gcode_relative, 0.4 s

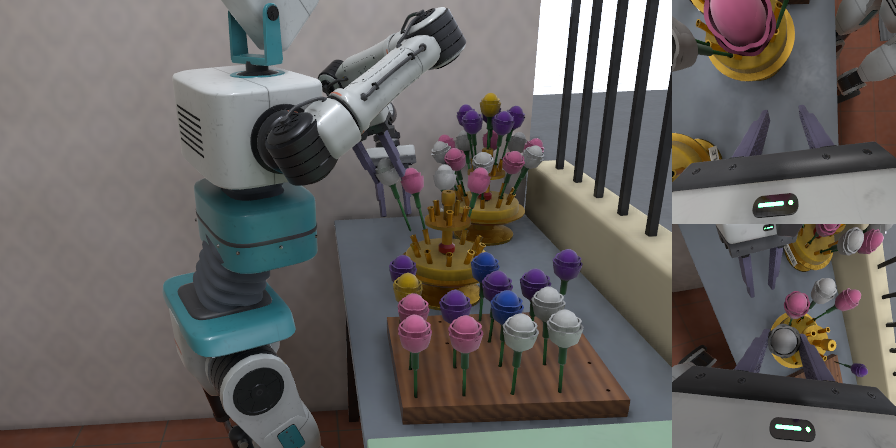R 394 74 283, 48 -3 -88, 59 -73 34, 53. L 479 179 142, -11 -40 -91, -96 27 -1, 54. Base. Camera -320 -1118 704, 41 84 -36, 89 -45 -3

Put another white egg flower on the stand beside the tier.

T1 G91 G1 X5.6 Y-5.9 Z-13.0 A0.0 B0.6 C-0.4 S48.9
